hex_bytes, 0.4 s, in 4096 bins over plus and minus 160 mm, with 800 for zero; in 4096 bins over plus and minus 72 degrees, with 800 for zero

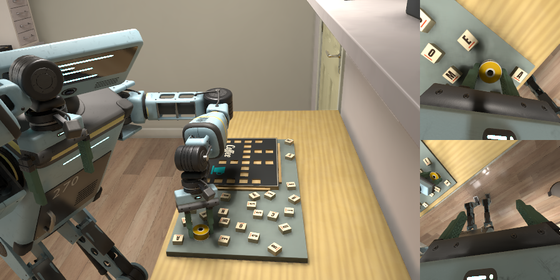R -307 370 618, 0 100 0, -47 0 -88, 110. L -74 672 817, 4 97 -22, -97 -2 -25, 45. Base. Camera 1505, -3 44 90, 100 7 0

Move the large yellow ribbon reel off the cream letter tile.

800800800800800800000800800800800800800804800800800
